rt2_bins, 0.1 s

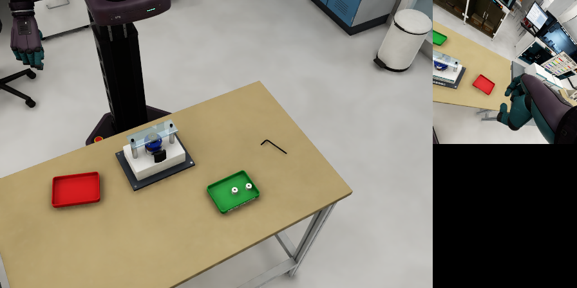R 359 -315 380, -1 0 -100, 97 -24 -1, 8, tips 17 30 106, 18 63 107, 6 43 74, -10 40 66, -21 39 60. Base. Camera 1385 -293 1255, -52 29 -80, 43 90 5

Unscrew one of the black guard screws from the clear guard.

0 134 136 129 128 128 116 231 128 128 128 128 128 128 128 128 128 128 128 128 128 128 128 128 128 128
